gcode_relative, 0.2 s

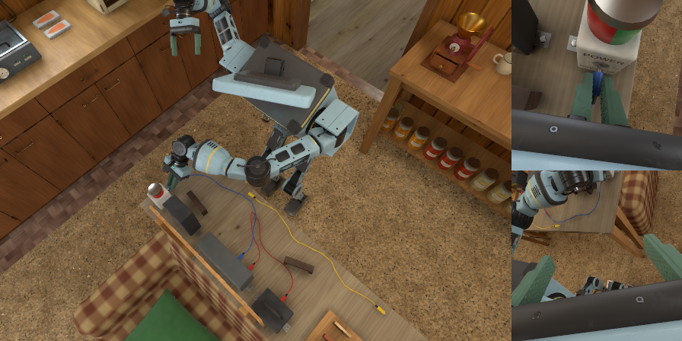R 230 -369 367, 58 48 -66, 34 -88 -34, 110. L 614 -144 55, 59 0 -80, -1 -100 -1, 12. Base. Camera 765 553 1308, -31 -34 -89, -67 74 -5

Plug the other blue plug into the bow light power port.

T2 G91 G1 X5.8 Y-0.8 Z-0.6 A0.0 B0.0 C-0.2 S0.0
